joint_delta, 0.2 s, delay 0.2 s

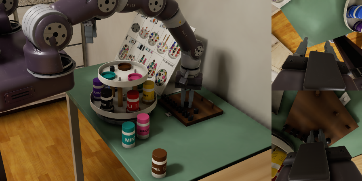R joints 4 69 18 55 0 38 -46, 561 -225 30, -1 0 -100, 67 -75 -1, 16. L joints 1 23 21 110 0 26 -44, 410 197 200, 1 0 -100, -67 -74 0, 60. Torso joints 792. Base. Camera -275 -1000 704, 53 69 -48, 79 -61 0

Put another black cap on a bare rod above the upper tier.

R500471505520500504500484 L500500500500500500500500 B500500500
